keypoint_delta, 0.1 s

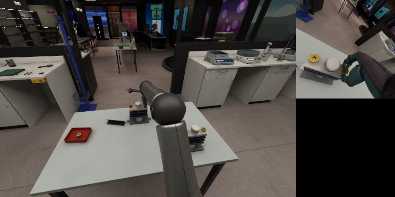R -21 522 715, 0 100 -1, 3 1 100, 24, tips 13 28 124, 24 67 125, 7 68 125, -10 40 61, -21 39 55. Base. Camera 673, 0 54 84, 100 0 0

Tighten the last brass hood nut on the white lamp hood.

R503500501524499501474499498t500500500i500500500m500500500r500500500l501500500 B500500500
